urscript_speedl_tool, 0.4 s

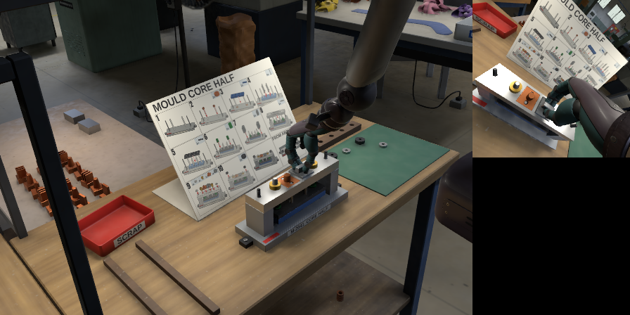R 119 579 948, -3 100 0, -70 -2 71, 8, tips 15 35 124, 23 59 125, 6 58 126, -10 43 55, -22 42 51. Base. Camera 702, -3 50 86, 100 6 0

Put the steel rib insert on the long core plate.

speedl(in_tool([0.001, -0.002, 0.007, 0.00, 0.00, 0.00]), a=5)
rq_move(255)
set_thumb([0.000, 0.000, 0.000])
set_index([0.000, 0.000, 0.000])
set_middle([0.000, 0.000, 0.000])
set_ring([0.000, 0.000, 0.000])
set_little([0.000, 0.000, 0.000])
set_base([0.000, 0.000, 0.000])
